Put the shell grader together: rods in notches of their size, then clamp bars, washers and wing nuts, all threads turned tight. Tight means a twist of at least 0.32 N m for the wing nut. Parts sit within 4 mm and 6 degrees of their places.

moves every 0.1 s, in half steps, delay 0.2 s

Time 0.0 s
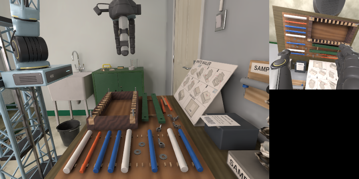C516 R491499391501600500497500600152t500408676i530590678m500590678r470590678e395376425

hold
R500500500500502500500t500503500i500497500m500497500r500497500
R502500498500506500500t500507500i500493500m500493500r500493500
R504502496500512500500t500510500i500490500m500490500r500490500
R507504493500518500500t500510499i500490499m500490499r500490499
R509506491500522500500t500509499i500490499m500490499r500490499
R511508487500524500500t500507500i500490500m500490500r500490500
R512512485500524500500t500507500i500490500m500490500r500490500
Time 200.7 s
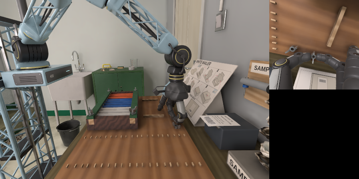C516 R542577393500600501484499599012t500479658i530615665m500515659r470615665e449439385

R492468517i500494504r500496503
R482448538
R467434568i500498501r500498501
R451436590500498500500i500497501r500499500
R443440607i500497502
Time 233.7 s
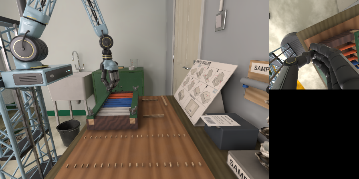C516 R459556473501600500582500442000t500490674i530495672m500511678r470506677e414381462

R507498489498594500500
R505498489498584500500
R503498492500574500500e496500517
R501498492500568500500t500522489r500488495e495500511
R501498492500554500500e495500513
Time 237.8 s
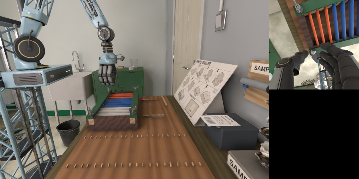C516 R462545468501600500469500405037t500469676i530528678m500529678r470529678e401377472

R521494506500430500500
R523494504502430500500
R525494503502430500500
R526494503500430500500
R527496505500430500500
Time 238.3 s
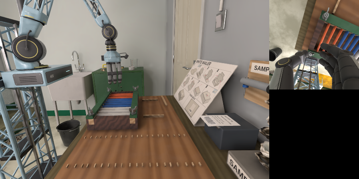C516 R467543469501600500531500405037t500468676i530529678m500529678r470529678e403377468

R529498505500430500500
R529500505500430500500
R529498505500430500500
R529500505500430500500
R531500505502430500500
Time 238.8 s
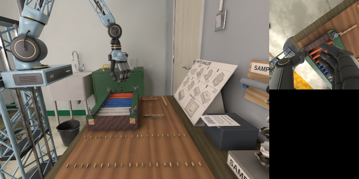C516 R474542470501600500578499437037t500468676i530529678m500529678r470529678e408378464

R531502505502428500500
R529500505500430500500
R529502505500430500500
R531502507500430500500
R529504505500430500500
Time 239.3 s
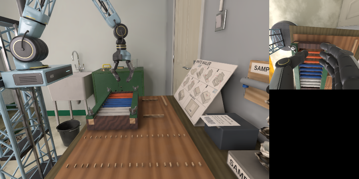C516 R482542472501600500600500501037t500468676i530529678m500529678r470529678e413381460

R529504505500430498500
R527504505502430498500
R527502505502430500500
R527504505500430500500
R525504505500430500500e525514467
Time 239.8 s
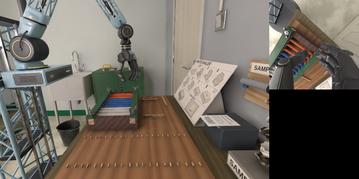C516 R489543474501600500580499560037t500468676i530529678m500529678r470529678e419383454

R523504506500430500500
R522504502500430500500
R523506506500432500500
R523506506500438500500
R521506504502454500500
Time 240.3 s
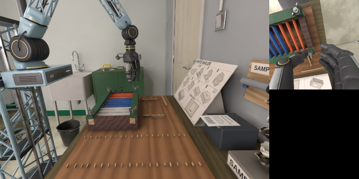C516 R496544475501600500529500596037t500468676i530529678m500529678r470529678e425387447

R518504502502472498500
R508504501500486498500
hold
R500500500500500500500
hold
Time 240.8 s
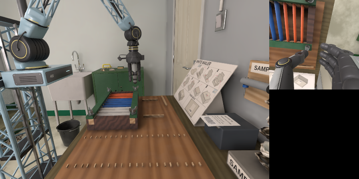C516 R500545476501600500498500600037t500468676i530529678m500529678r470529678e430390443

R500502504
R498516522
R498534538500498500500
R498544536
R502540522500498500500
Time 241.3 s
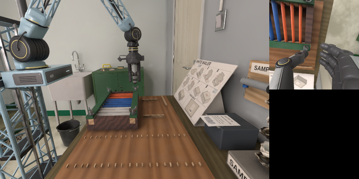C516 R500547479501600500499500600037t500468676i530529678m500529678r470529678e431391444

R516526502
R531514489
R537504474
R528502463
R511500455
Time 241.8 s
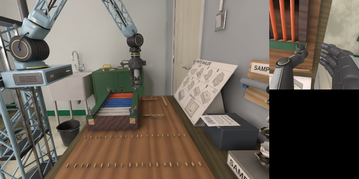C516 R504555481501600500498500600037t500469676i530529678m500529678r470529678e438396446

R495500452
R475500458
R463500472
R455500489
R452498507
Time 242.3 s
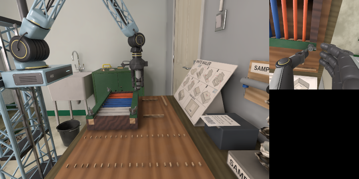C516 R504555471501600500497500600036t500469676i530529678m500529678r470529678e438397440

R460498524
R472500539
R491500547
R507500548
R526500537t500502500
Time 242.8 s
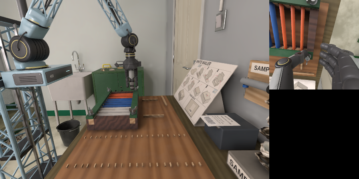C516 R494555475501600500498500600038t500467676i530529678m500529678r470529678e433393443

R541500526
R547500507t500503499
R547500491
R537500470
R524500457
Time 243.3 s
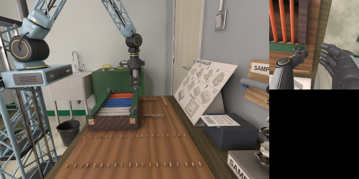C516 R502555482501600500498500600036t500470676i530529678m500529678r470529678e437396447

R507500453t500499501
R489500455t500498501
R470500465
R459500476t500498501
R451500495t500497501
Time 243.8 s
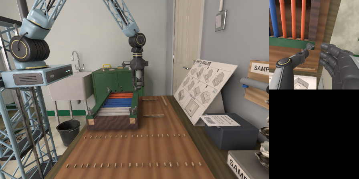C516 R506555473501600500498500600035t500471675i530529678m500529678r470529678e439397441

R455500513
R463498530
R478500543
R497500547t500501499
R515500545t500502499
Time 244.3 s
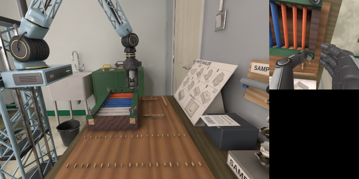C516 R495555473501600500498500600039t500466677i530529678m500529678r470529678e433393442

R532500535t500503499
R543500522
R546500501t500504499
R546500483
R535500466
